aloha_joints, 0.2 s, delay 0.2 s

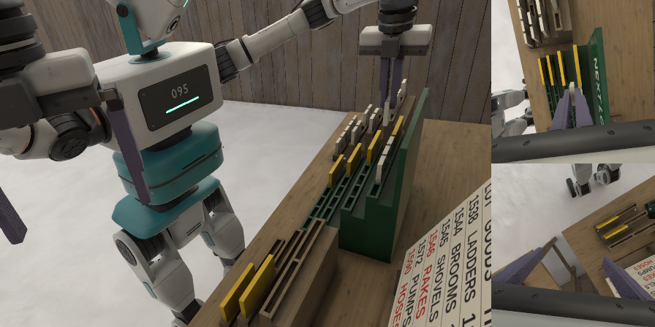R joints 147 57 -115 91 -59 114 -115, 390 -352 401, 0 0 -100, 52 86 0, 128. L joints 118 41 -100 76 104 -107 -48, 515 304 304, -2 11 -99, 99 14 0, 9. Torso joints 353. Base. Camera 740 -436 612, -59 62 -52, 77 63 -13
[2.052, 0.714, -1.748, 1.327, 1.810, -1.871, -0.831, 0.07, 2.573, 0.991, -2.001, 1.591, -1.030, 1.985, -1.999, 1.00, 0.353, 0.000, 0.000, 0.000]

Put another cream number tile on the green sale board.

[2.021, 0.454, -1.714, 1.162, 1.850, -1.861, -0.729, 0.00, 2.572, 0.991, -2.001, 1.591, -1.030, 1.985, -2.000, 1.00, 0.353, 0.000, 0.000, 0.000]
